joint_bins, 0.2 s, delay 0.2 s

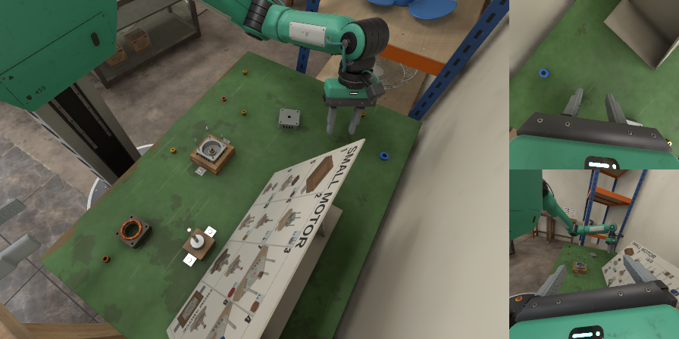R joints -16 52 21 129 -45 65 -88, 385 -259 278, 15 99 -7, 90 -10 42, 110. L joints 41 35 -29 91 -122 97 -31, 660 286 89, 17 -25 -95, -86 -52 -1, 44. Torso joints 638. Base. Camera 706 -185 617, -27 42 -87, 84 54 0

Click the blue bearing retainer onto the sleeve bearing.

128 128 128 128 128 128 128 255 144 123 112 105 130 128 74 102 128 128 128 128
